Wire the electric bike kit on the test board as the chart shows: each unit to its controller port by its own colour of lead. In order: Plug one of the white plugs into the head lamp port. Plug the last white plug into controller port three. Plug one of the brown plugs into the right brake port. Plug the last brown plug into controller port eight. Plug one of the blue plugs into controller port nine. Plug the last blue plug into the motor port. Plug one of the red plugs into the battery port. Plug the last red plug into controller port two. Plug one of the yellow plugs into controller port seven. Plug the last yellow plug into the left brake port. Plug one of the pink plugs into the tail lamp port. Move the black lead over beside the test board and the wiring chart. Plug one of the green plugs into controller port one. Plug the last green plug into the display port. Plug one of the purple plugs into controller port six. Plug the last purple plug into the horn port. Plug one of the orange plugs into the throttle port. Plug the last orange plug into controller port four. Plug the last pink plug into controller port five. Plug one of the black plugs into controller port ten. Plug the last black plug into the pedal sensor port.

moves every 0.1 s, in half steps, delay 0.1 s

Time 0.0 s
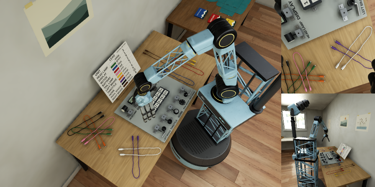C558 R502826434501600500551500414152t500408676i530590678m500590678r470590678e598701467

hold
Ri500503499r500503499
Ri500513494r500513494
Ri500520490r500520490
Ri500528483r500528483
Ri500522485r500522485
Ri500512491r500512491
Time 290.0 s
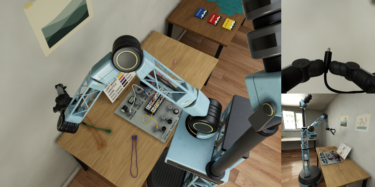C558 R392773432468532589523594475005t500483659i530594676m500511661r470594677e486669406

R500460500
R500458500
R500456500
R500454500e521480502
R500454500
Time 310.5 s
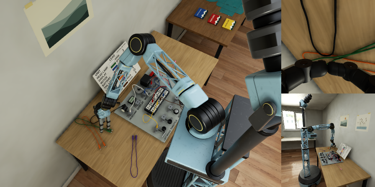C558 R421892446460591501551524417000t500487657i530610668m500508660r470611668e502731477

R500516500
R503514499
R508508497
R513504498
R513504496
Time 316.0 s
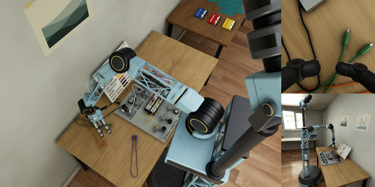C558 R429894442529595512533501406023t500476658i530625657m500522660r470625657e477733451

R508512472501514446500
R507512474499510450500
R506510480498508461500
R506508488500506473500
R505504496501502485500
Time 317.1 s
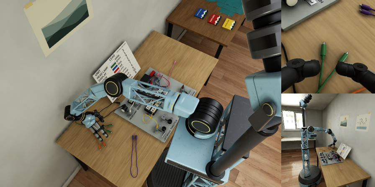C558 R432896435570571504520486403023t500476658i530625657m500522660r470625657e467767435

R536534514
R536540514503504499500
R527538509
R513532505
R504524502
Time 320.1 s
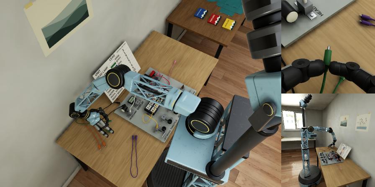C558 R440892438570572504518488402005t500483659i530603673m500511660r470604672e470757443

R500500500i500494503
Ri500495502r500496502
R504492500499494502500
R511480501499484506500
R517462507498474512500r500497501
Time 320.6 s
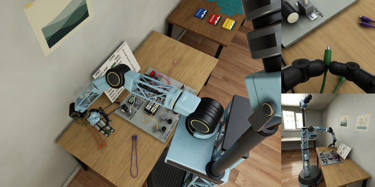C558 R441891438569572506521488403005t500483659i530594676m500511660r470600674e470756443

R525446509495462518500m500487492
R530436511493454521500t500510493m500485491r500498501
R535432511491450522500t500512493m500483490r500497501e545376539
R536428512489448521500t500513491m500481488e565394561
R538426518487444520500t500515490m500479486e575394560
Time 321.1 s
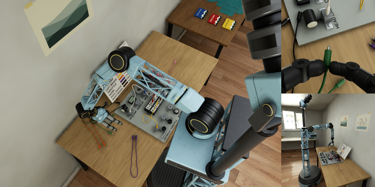C558 R448876441549584525559490420005t500483659i530594676m500511660r470595676e476728449

R537422519483442520500t500516489m500476484e580386546
R539420516479442518500t500517488m500475483e590384543
R541420517478442516500e601392544
R541424521476442512500
R540430523474442511500e616412541
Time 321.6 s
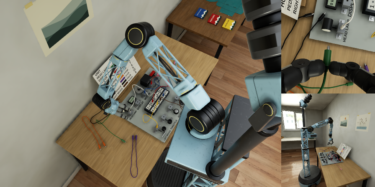C558 R458855445517594528593494464005t500483659i530594676m500511660r470594676e499698462

R542440524474444507500e610422531
R544452523475446505500
R545468526476450503500
R550484530478456500500
R551492531479458498500
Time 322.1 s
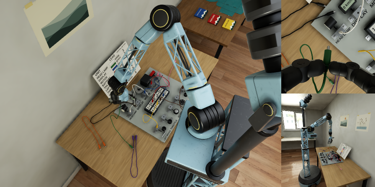C558 R469842451501599510599497515005t500483659i530594676m500511660r470594676e528680471

R551496531479458496500
R554500530479456493500
R554502530479456493500
R551504531480456492500
R554504530481454490500
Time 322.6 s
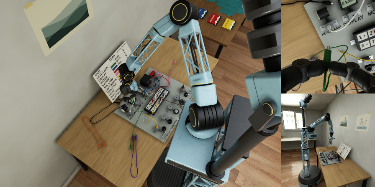C558 R484842459505600493585499553005t500483659i530594676m500511660r470594676e552685484

R553512528480450487500
R550520529482444484500m500476484
R545532526482440479500e490552524
R539538520483438477500e464550517
R535544519486438475500
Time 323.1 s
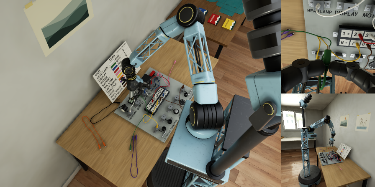C558 R498847466525595482548503588005t500483659i530594676m500511660r470594676e563699493

R534548518491438475500
R532550517493438474500
R531548514496438473500
R530548511500438473500
R532550512503438472500
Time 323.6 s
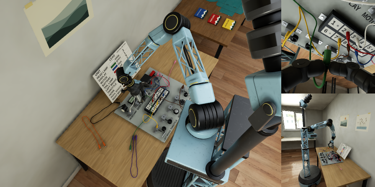C558 R508859470552585496495508600005t500483659i530594676m500511660r470594676e548713495

R534556513508436472500
R532564512509436473500e403556474
R525576509508450480500e418570480
R518588505506466488500e434580484
R509578505505480494500e453570487
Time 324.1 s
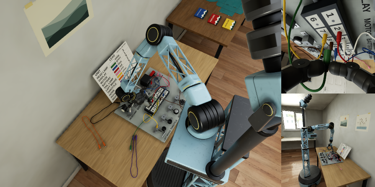C558 R516876474564572529449511585005t500483659i530594676m500511660r470594676e525727491

R502558501e476550494
R498532499
Rt500517489m500475483
Rt500514491i500498501m500480487r500498501
Rt500511494i500496502m500485492r500496502
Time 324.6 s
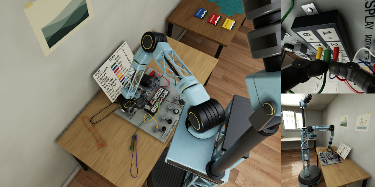C558 R517887474563570534444510582005t500483659i530594676m500511660r470594676e519739489

Rt500509495i500498501m500487493r500498501
hold
Ri500502499r500502499
R500504500503500499500
R500514500509498496500
R499520497511498492500
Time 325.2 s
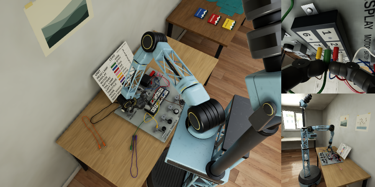C558 R517887474563570535444510582005t500483659i530593677m500511661r470593677e518740489

R497520496511498492500t500510494i500501500m500486492r500501499
R500516500
R502514501
R500514500501500498500
R498516499r500501500
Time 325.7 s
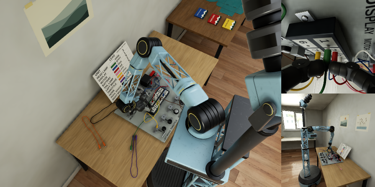C558 R517892474566564540443507582005t500483659i530594677m500511661r470594676e512746486

R498520499500500500500t500512493m500483490
R501522498t500513492m500480488
R503522499t500515491m500478486
Rt500516490m500476484
Rt500518488m500474482
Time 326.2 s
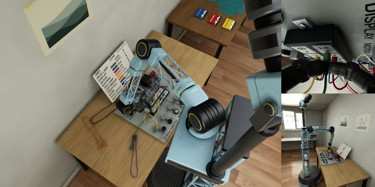C558 R517894474565564541444505583005t500483659i530595676m500511661r470595676e511749485

hold
R500512500i500499500
hold
Rt500513492m500481488
R500510500493498496500t500504498i500501500m500494497
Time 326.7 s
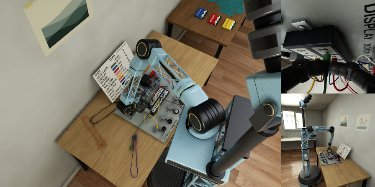C558 R517895474564565541444503583005t500483659i530594676m500511661r470595676e511749485

R502508501490500502500t500499500i500501500m500500501
R505500503486500513500m500501500
R509490505482500527500t500498500e578454541
R512482506479500536500m500502499e607438549
R515480506480500539500t500496500m500504500e614434546
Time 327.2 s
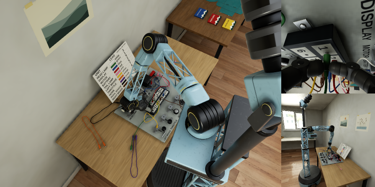C558 R517894475553577535444502583007t500482659i530595676m500512661r470595676e520743490

R510486503487500525500t500493500i500511494m500509500r500511494e574456527
Rt500494499i500519489m500508500r500517491e528484510
Rt500498499i500520488m500505500r500517490
Rt500501499i500517488r500516489
Rt500506499i500513490m500497499r500515488
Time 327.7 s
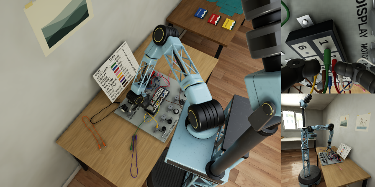C558 R518892475541587529444499583021t500476658i530614665m500520661r470611667e535734496

Rt500507500m500494500
hold
Rt500504500m500495500
Rt500503500m500494500
Rt500503500m500494500
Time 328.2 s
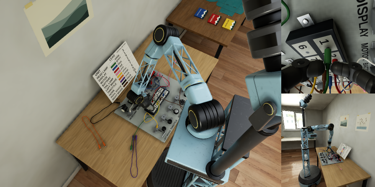C558 R519892475541587528444500583008t500483658i530625657m500514660r470624657e536734496

Rt500504500m500495500
Rt500503497i500499501m500494496r500500501
Rt500508494i500496503m500485490r500497503
Rt500514490i500492507m500477483r500493506
Rt500515490i500492506m500475482r500493506
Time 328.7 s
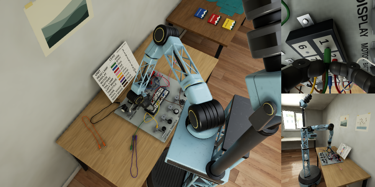C558 R519892475541587528444500583005t500484658i530622659m500512661r470623658e536734496

R500504500t500517490i500492506m500474482r500492506
R500508500i500492506r500492506
R501512498i500492505r500492506
R499516497i500492505r500492505
R496520498i500492505r500492505
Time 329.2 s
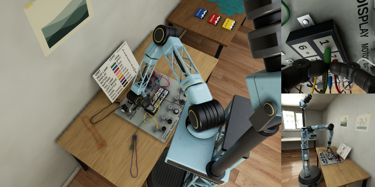C558 R519893475541587529444499583005t500484659i530609669m500512661r470611667e535734496

R496518498i500492505r500492505
Ri500492504r500492505
R497514496r500492504
hold
Ri500496502
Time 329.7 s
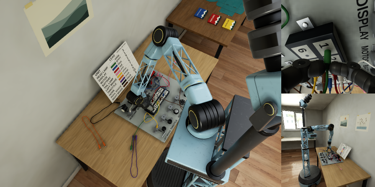C558 R518894474541586529444499583005t500484658i530598675m500512661r470599675e534735496

Rr500497501
hold
Rt500514492i500499500m500478487
R499508497t500505497i500501500m500491496r500501500
R499504497t500499500i500502499m500499500
R499502497m500501500
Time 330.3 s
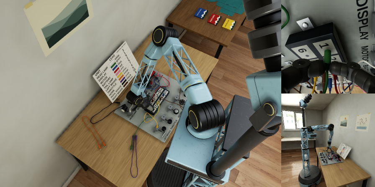C558 R518894474541587529444499583005t500484659i530595676m500512661r470595676e534735496

Rt500499500
Rt500498500m500502500
Rt500496500m500503500
Rt500494500i500508496m500508500r500508496
Ri500517490r500516490
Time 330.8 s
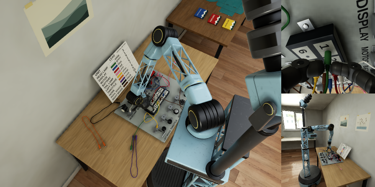C558 R518894474541587528444500583009t500482658i530597676m500514661r470597676e534735496

Rt500497500i500519489m500504500r500520487
Rt500499500i500516489r500516489
Ri500512491r500512492
Rt500498500i500505495m500502500r500508494
Ri500505496r500505496
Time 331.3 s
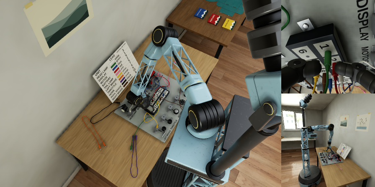C558 R518894474541587529444500583020t500477658i530618663m500520661r470619662e534735496

Ri500504496
R498498499r500501499
R495484497i500502498m500500499r500501499e504490500
R489462492e507470499
R484436487493498501500e517444498
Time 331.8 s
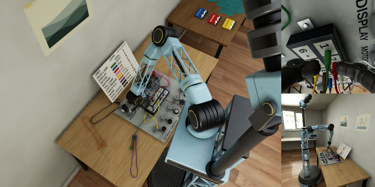C558 R517893474541587529444500583023t500476658i530624658m500522660r470624658e534735496

R482416484481498501500e537424499
R485404485466498500500e572414504
R489400490454498501500e599424509
R493400492445500501500e615442513
R493400492444502500500e612470514
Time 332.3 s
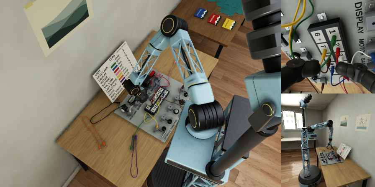C558 R513871470539591510442516579023t500476658i530624657m500522660r470625657e548716496

R489412478444502503500
R476436447451498511500
R466468419464492522500
R460508400482486531500
R459534393492482537500
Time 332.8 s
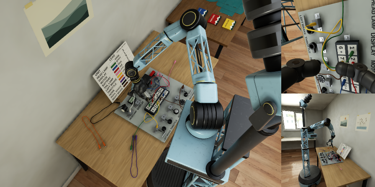C558 R508851458532591472436542564023t500476658i530624657m500522660r470625657e571713499

R457540387495480540500
R456536386495478540500
R457530387492478541500
R457534387488476541500e485562512
R462548396486474540500e492592516
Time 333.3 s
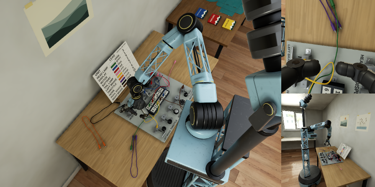C558 R496860430505596471414519547023t500476658i530624657m500522660r470625657e567722501

R466570410483472541500e502618517
R473590432481472540500e516634513
R480602447483472536500
R486602459483474532500e509614500
R486590466483476527500e504592497
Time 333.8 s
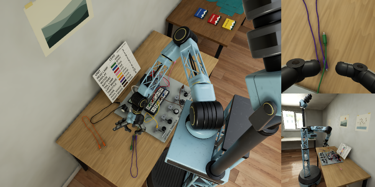C558 R486879408482588456403492522023t500476658i530624657m500522660r470625657e565750504

R491568475487482520500e498568495
R494546486493488514500e494542495
R497524492496494507500
R499508497
hold
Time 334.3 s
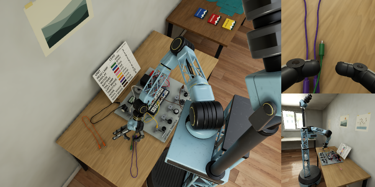C558 R484895402476580445403477509023t500476658i530624657m500522660r470625657e564766503

hold
R499514488
R497530476
R496542469e481552488
R496546469500498500500e486556488
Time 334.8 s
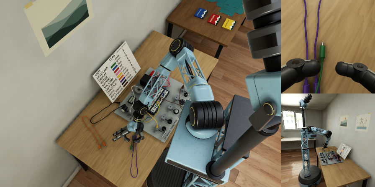C558 R484898399476580445403477509023t500476658i530624657m500522660r470625657e562769502

R498542478e490548488
R498534490e496534491
R501524498e498520495
R502518501e499512497
R502510501e499508497
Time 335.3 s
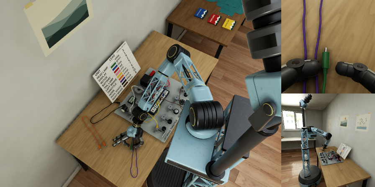C558 R483908394477580444403477508023t500476658i530624657m500522660r470625657e559779500

R499508502e503506499
R499508502500500500500e505510498
Rt500498502e504506500
hold
Rt500499502m500499500
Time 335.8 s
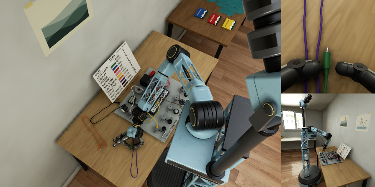C558 R483908394478580444403478508021t500477656i530624657m500522660r470625657e559780499

Rt500503501m500495500
hold
Rt500503501m500495500
Rt500503501m500495500
Rt500498501m500495500
